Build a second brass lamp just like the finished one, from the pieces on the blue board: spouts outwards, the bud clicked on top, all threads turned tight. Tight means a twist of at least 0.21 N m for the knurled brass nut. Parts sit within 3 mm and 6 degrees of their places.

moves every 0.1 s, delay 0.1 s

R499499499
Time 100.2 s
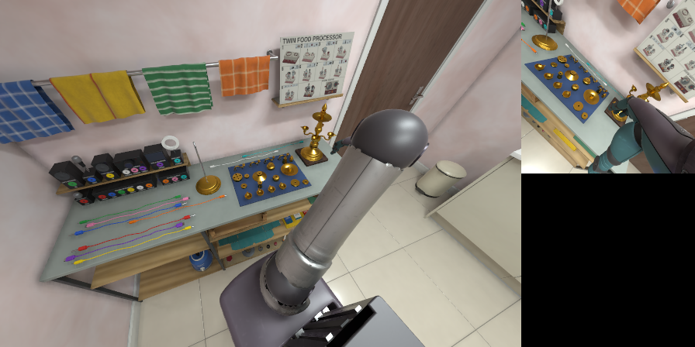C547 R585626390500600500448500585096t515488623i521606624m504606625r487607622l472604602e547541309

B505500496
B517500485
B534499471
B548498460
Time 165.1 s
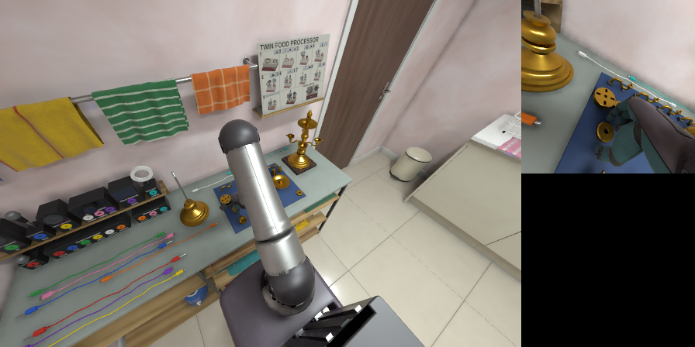C547 R462701374487599495459500591030t515516624i515578625m506544575r490540566l478540559e483564340

Rt500505500i500495500
Ri499500500
Rt500505500i500501500
Rt500504499i500497499m500500499
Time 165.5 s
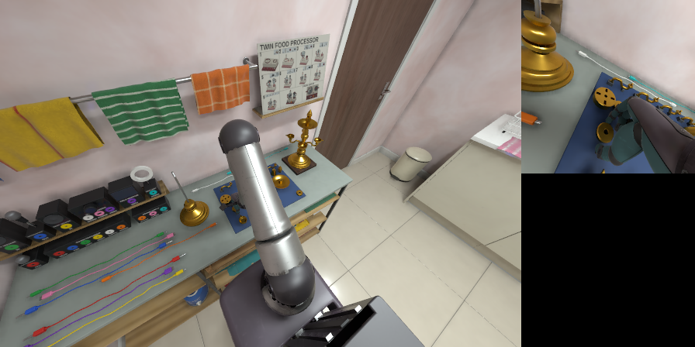C547 R462701374487599495459500591027t515517625i515573626m506544575r490540566l478540559e483564340

Rt500509499i501491499m500500497r500501498l501500498
Rt501511498i501489498r500500497
Rm500500497r500500497l501501497
Rt500510499i500493499m500500497r500500497
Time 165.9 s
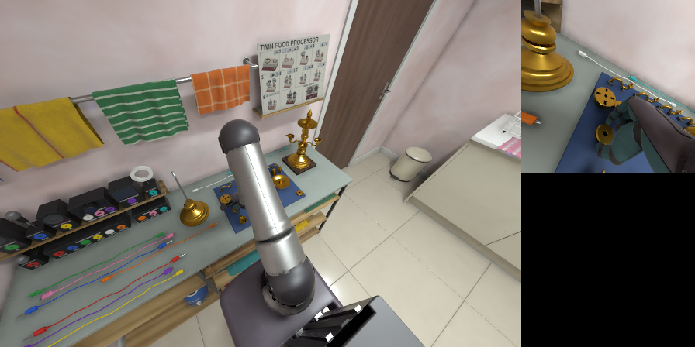C547 R462701374487599495459500591022t515519624i516568625m506544572r490540564l479540558e483564340

Rm500500497r500500497l500500498
Rm500500497r500500497l500500498
Rt500511498i501492498m500500497r500500497l500500498
Ri501491498m500500497r500500497l500501498
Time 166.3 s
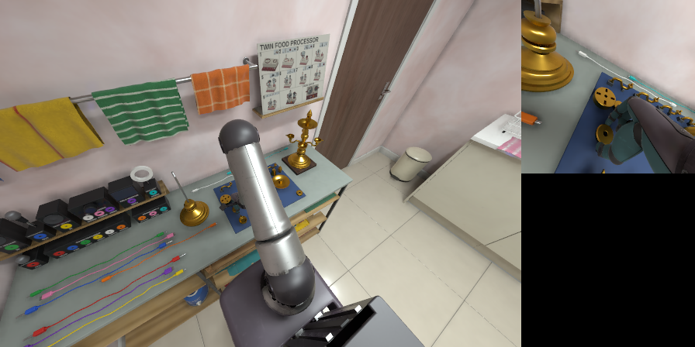C547 R462701374487599495459500591021t515519625i515568625m506544568r490540561l479540555e483564340

hold
Rm500500497r500501498l500501498
hold
hold
R500494500m500501499r499501499l500500499
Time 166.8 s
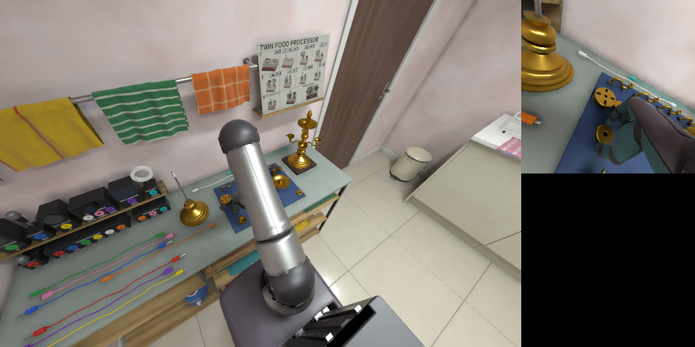C547 R462701374487599495459500591021t515519624i515567625m506544564r491541558l478542552e483564340

R500486500
R498471500
R496457500500499500500t501511498m500501499r500501499
R489443501500498500500
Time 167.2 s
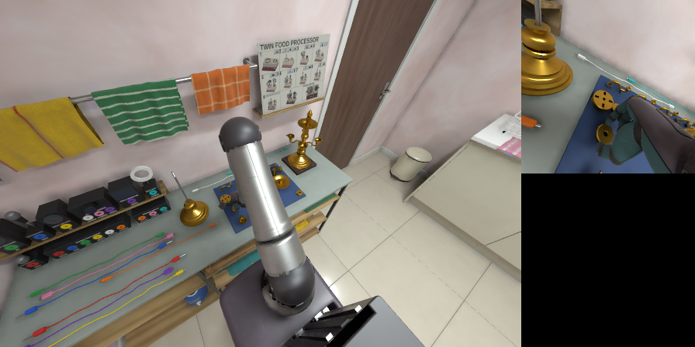C547 R462696374487599495459499591021t514520624i515568625m506545563r490541557l478542551e484561338

R482435501500497500500
R475430501500496500500
R471428501500496500500
R468427501500496499500
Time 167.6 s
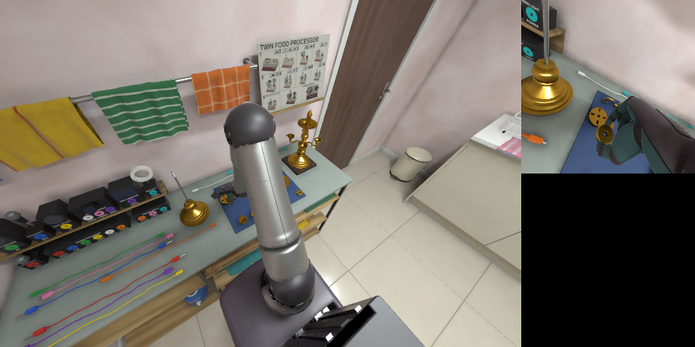C547 R456677375487599494457499590021t514520624i515568625m506545562r490542556l478542551e491547326

R466428500501496499500
R463430499501496499500
R459433497500496500500
R455436495500495500500
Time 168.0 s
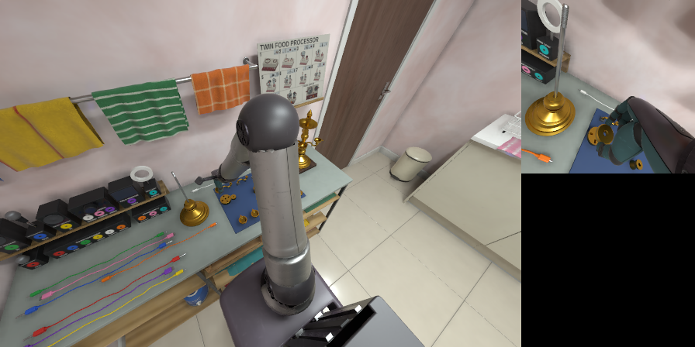C547 R445656375488599495453499588021t514520624i515568625m506545562r490542556l478542551e500537313

R452438493500495500500
R449440492500495500500
R446442490500496500500e499497490
R445444490500496500500
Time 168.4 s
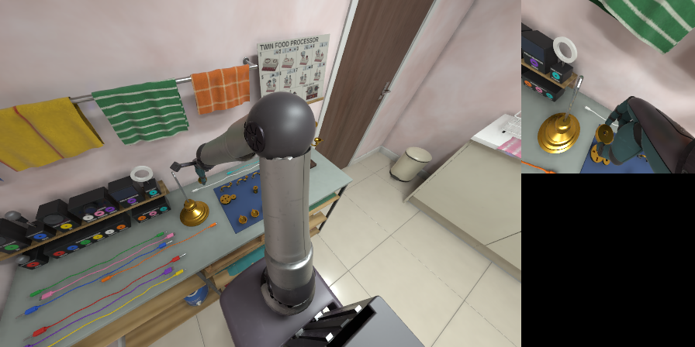C547 R430637373489599494449499586021t514520624i515568625m506545562r490542556l478542551e504533306

R445446489500496500500
R450451490500496500500
R456460491
R469479494500498500500
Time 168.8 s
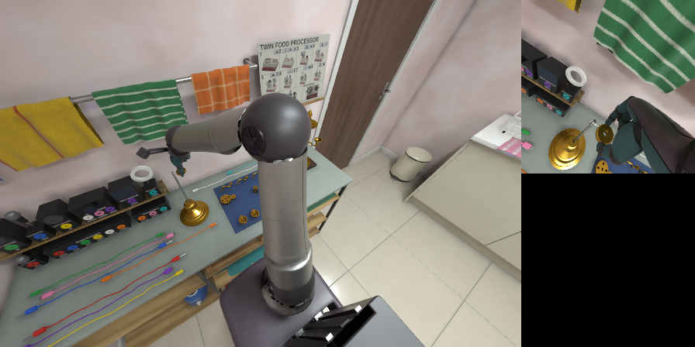C547 R413621370490599494445500584021t514520624i515568625m506545562r490542556l478542551e502533304

R482496496
R492505498
R498505499
hold
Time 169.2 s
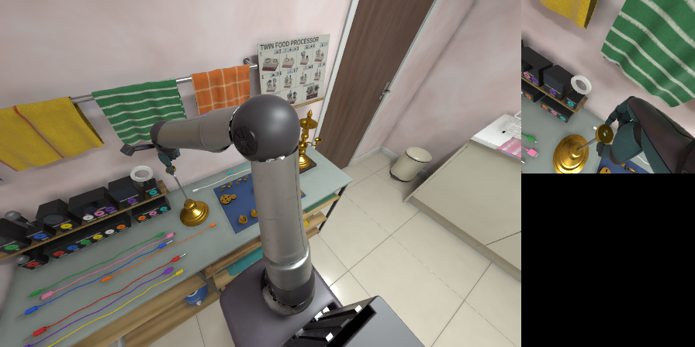C547 R407619369490599493444500583021t514520624i515568625m506545562r490542556l478542551e499534306

hold
hold
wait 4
R503499500
hold
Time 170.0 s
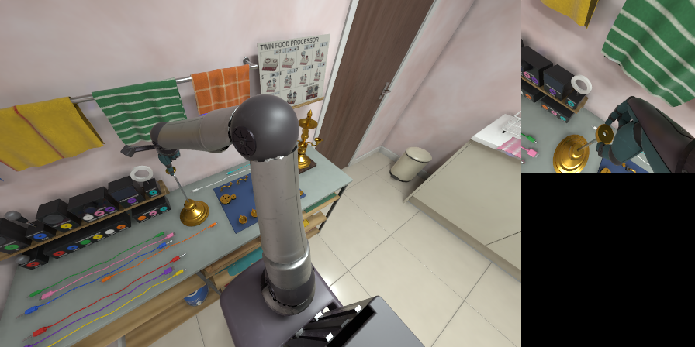C547 R407620369490599493444500583021t514520624i515568625m506545562r490542556l478542551e498534306

hold
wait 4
R501502500
R501504500
R501506500
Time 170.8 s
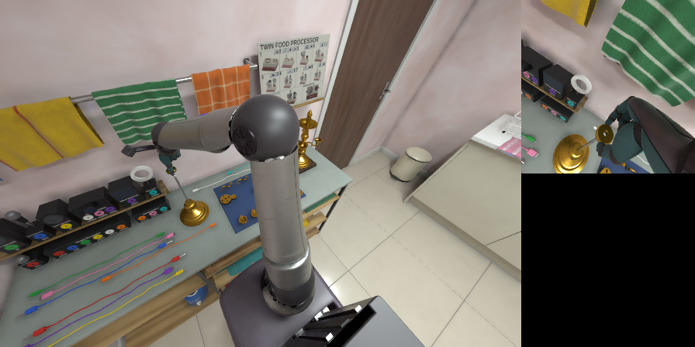C547 R407620369490599494444500583021t514520624i515568625m506545562r490542556l478542551e499534306

R502506499
R502505499
hold
hold
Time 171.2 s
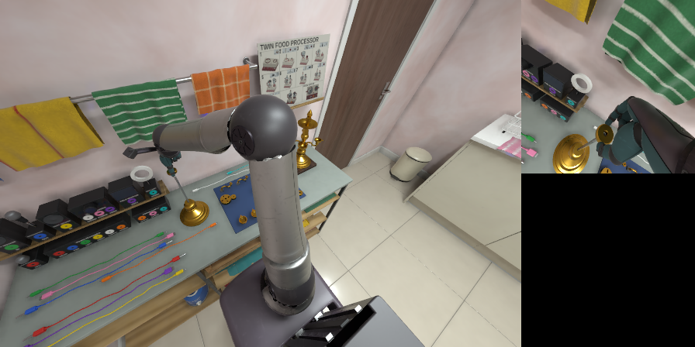C547 R407622369490599493444500583021t514520624i515568625m506545562r490542556l478542551e498535306

hold
hold
R502508500499499503500
R502519500497499506500
R504534501493500510500
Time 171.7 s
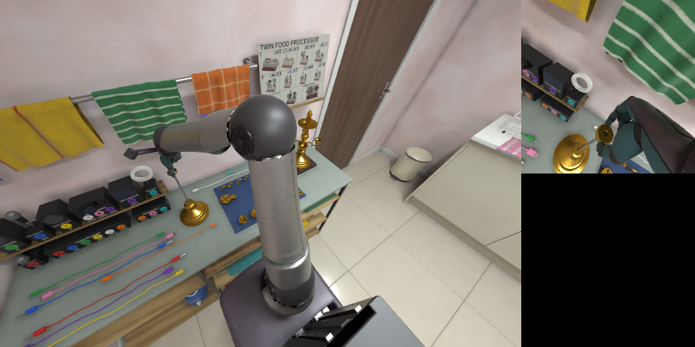C547 R407623369489599493444499583021t514520624i515568625m506545562r490542556l478542551e498535307

R504544502491500513500
R504553501492500511500
R503557501495500508500
R502560500
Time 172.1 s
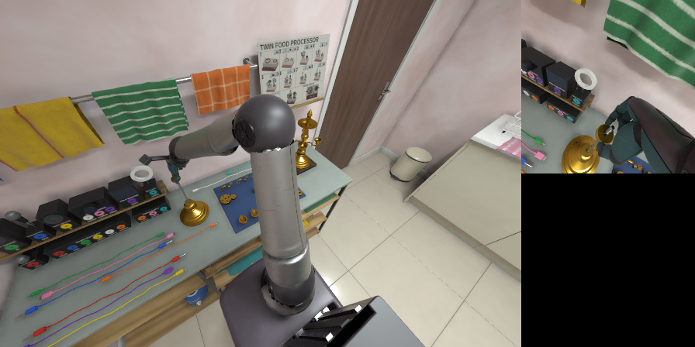C547 R407637369478596485444500583021t514520624i515568625m506545562r490542556l478542551e498539316

R502562499
R502564499
R501563499
R501558499
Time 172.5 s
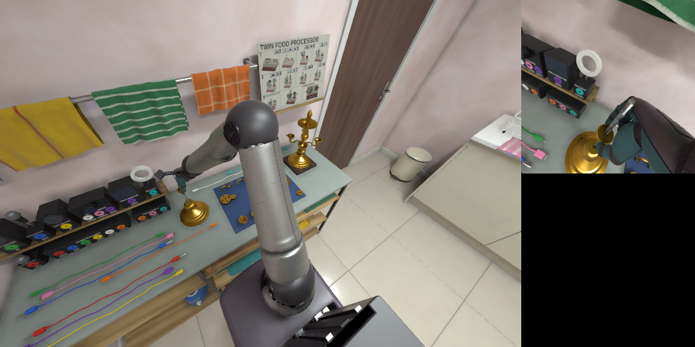C547 R407654369476596483444500583021t514520624i515568625m506545562r490542556l478542551e491544322

R502550499
R502537499
R502526499
R501515499
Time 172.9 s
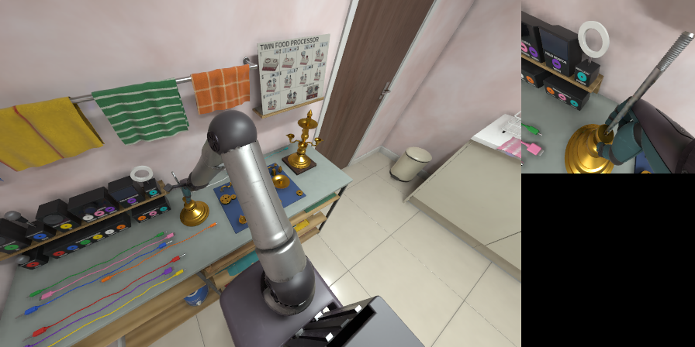C547 R407670369476596484444500583021t514520624i515568625m506545562r490542556l478542551e482551326

hold
R501502500
hold
hold
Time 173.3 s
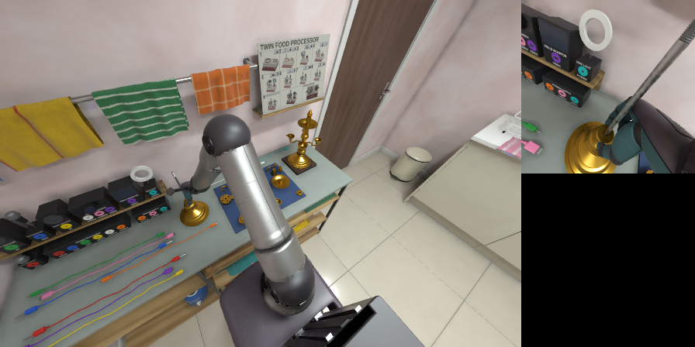C547 R407674369476596484444500583021t514520624i515568625m506545562r490542556l478542551e479553327

Rt501505499i501495499
Rt499500500i500499500
Rt500498500i500502500
Rt500496500i500504500
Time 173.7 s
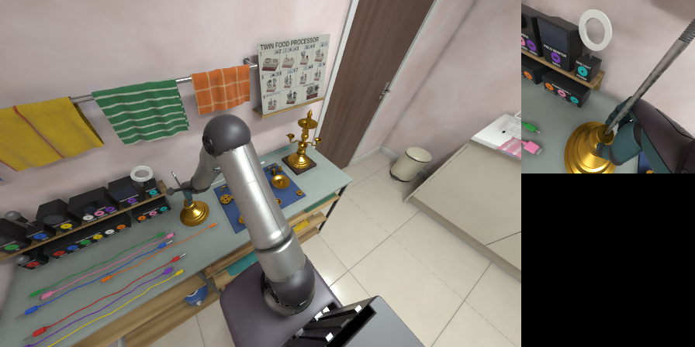C547 R407674369476596484444500583023t514519624i515568625m506545562r490542556l478542551e479553327

Rt500494500i500510500m500499503r500499502l500499501
R501500499m500499506r500497503l500499504
Rt501499500r500499506l500499503
Rm500500506r500499504l501499505
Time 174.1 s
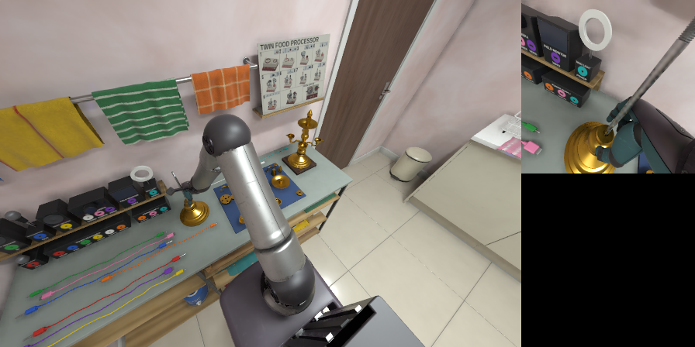C547 R407674369476596484444500583033t514513624i515578625m506544567r490540559l478540553e479553327

Rm500500506r500500503
Rm500499505r500500502l500500503
Rr500500502l500500502
Rr500500502
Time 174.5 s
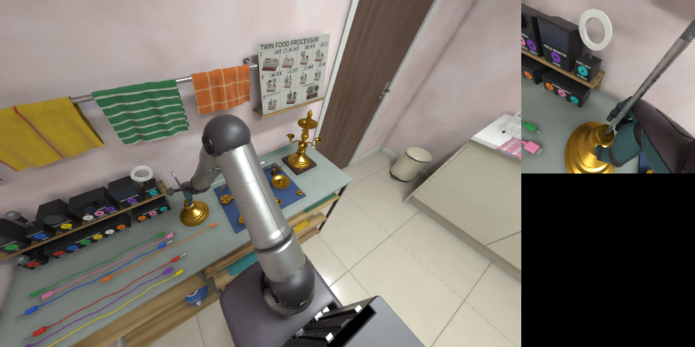C547 R407674369476596484444500583031t515515624i515579625m506543573r490540563l478540558e479553327

Rm500500501r500500502
Rr500500502l501500501
hold
R501494500t500489500i500511500l500499501
R502484500
R505475501500502500500t500491500
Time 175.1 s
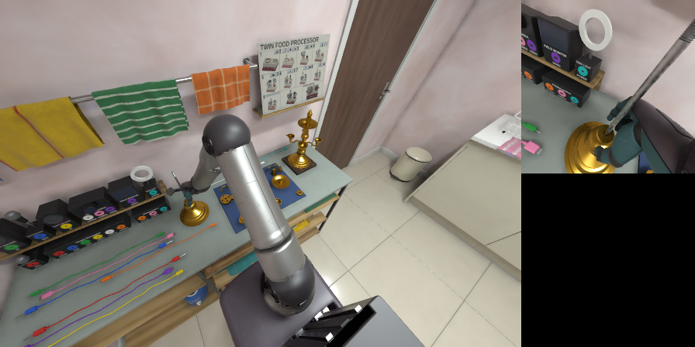C547 R407674369476596484444500583039t515510624i515584626m506543574r490540566l479539560e479553327

R512470504500506500500
R522479508500511500500
R533497513500517499500
R541515517500521499500
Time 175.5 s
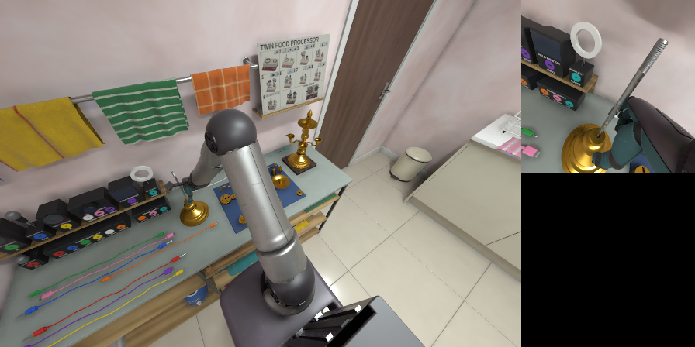C547 R411666371475596486449500586048t515504624i515589625m506543574r490540566l478539560e482548323

R546526519501524499500
R548531520501525500500
R549532520501525500500
R549533520501525499500
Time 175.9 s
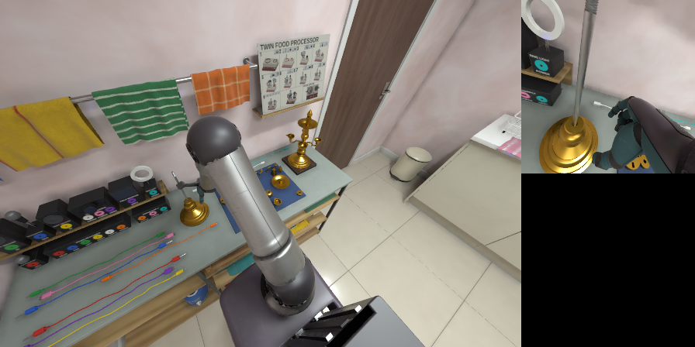C547 R424674377472596492472500596048t515504624i515589625m506543574r490540566l478539560e475549318

R549532521501525499500e464525497
R548533520501525499500e465528500
R546533519501524499500
R539532516500521499500
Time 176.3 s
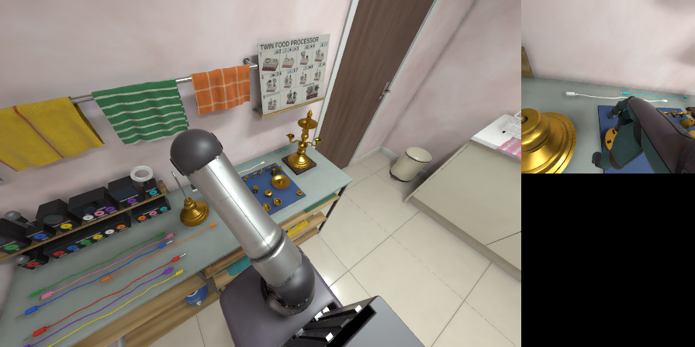C547 R438684384472596500498500600048t515504624i515589625m506543574r490540566l478539560e465556317

R529530512500516499500
R519523508
R510514504500505500500
hold
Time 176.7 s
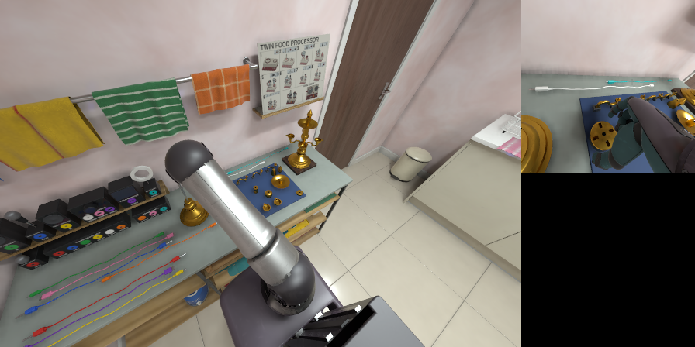C547 R447693388473596504514500599048t515504624i515589625m506543574r490540566l478539560e458564320

R503502500
hold
hold
hold
R501506499
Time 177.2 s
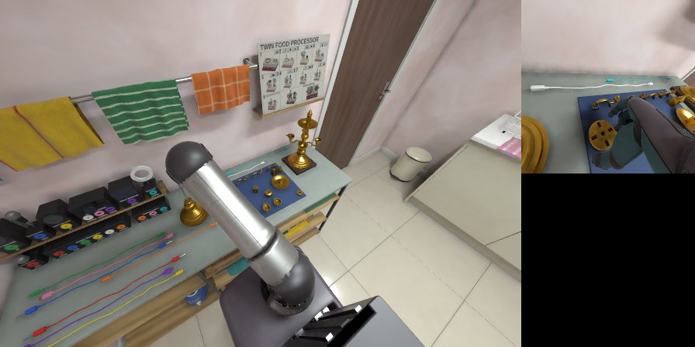C547 R448694388473596504515500599048t515504624i515589625m506543574r490540566l478539560e457566321

R501512499
R501516499
R501516500
hold
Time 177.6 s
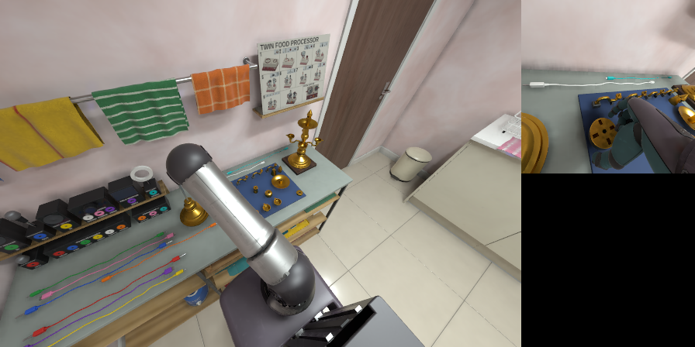C547 R448698388473596504515500599048t515504624i515589625m506543574r490540566l478539560e456568322

hold
R501502499
hold
hold
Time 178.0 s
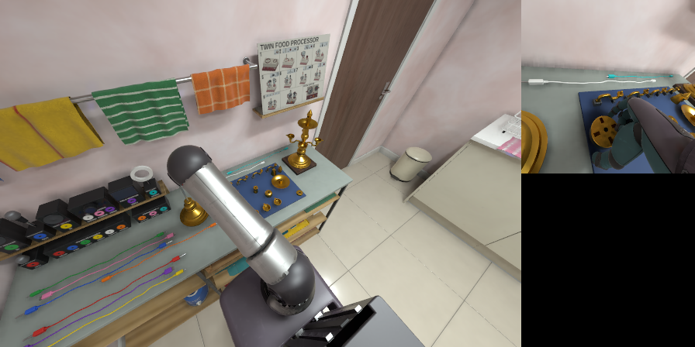C547 R447700388473596504515500599048t515504624i515589625m506543574r490540566l478539560e455571323

hold
Rt500506500i500495500
hold
Ri500495500
Rt500505500i501500500
Rt500504500
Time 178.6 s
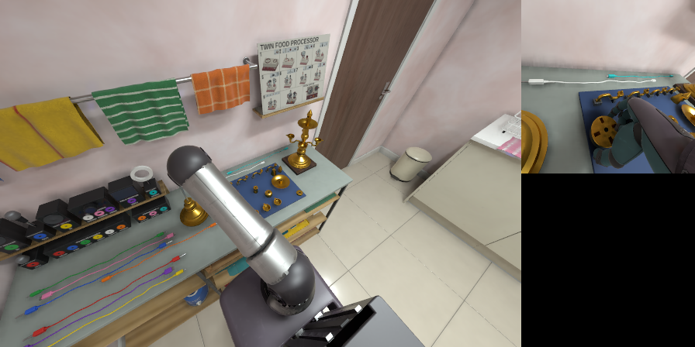C547 R447700388473596504515500599039t515510624i515585625m506543574r490540566l478539560e455571323

Rt500504500i500501500
Rt500503500
Rt500503500
Ri500495500
Rt501509499i501488500m500500497r500501498l501501498
Rt501515498i501482499r500500497
Rt501517498i501483499m500500497l501501497
Rt501518497i501482498m500500497r500500497
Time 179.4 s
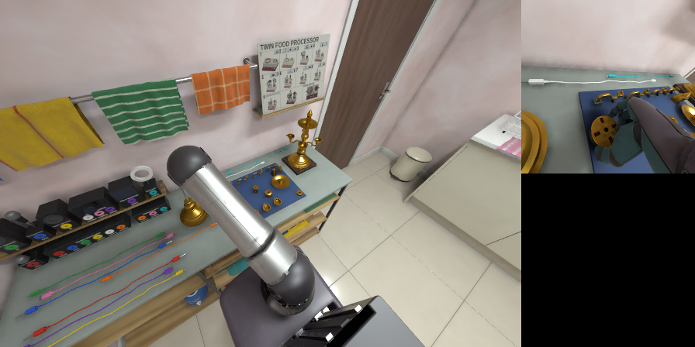C547 R447700388473596504515500599035t515514624i515584625m506544572r490540564l479539558e455571323

Rm500500497r500500497l500500498
Rm500500497r500500497l500500498
Rm500500497r500500497l500500498
hold
Rm500500497r500501497l500501498
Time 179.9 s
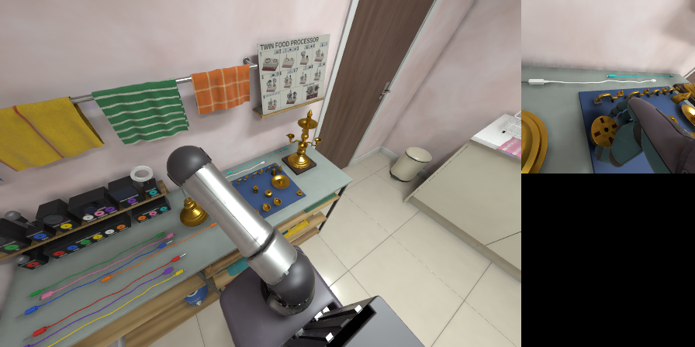C547 R447700388473596504515500599034t515514624i515583625m506544566r490540559l479540554e455571323

hold
R501498500m500500497l500501498
R501493500
R501485500m500501498r499501499l500501498
R500471499500499500500
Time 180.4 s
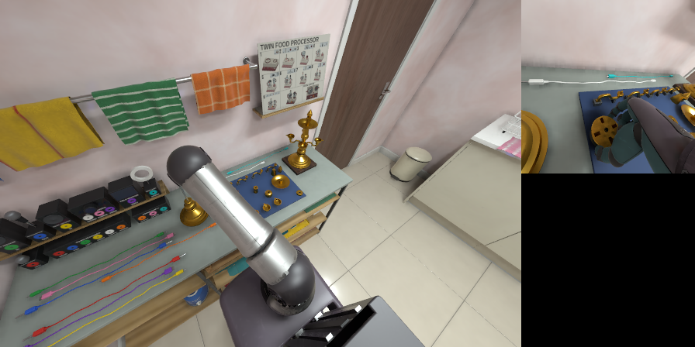C547 R447699388473596504515500599034t515514624i515583625m506544564r490541557l478541552e455570323

R497459497500498500500
R491445494500494500500r500502499
R484436491500490500500
R479430488500487500500
